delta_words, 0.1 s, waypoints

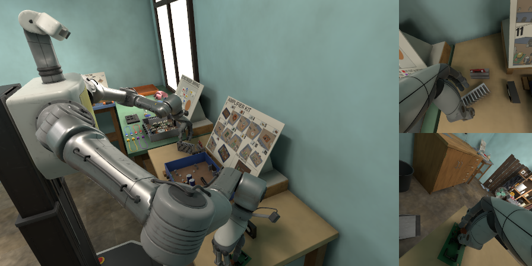R 39 657 445, 0 100 0, -78 0 -63, 13, tips 15 32 134, 26 60 136, 7 61 136, -11 43 71. L -133 599 1149, -16 95 -26, -51 -31 -80, 50, tips 13 -17 134, 26 -84 135, 7 -84 135, -11 -44 71. Base. Camera 684, -4 44 90, 100 8 0

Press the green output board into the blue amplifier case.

R up 2 tipaway 0 close 13t502519495i498491497m500494497r500501498 L down 1 away 1 tipaway 0 open 1t500500500m500501500r500500500
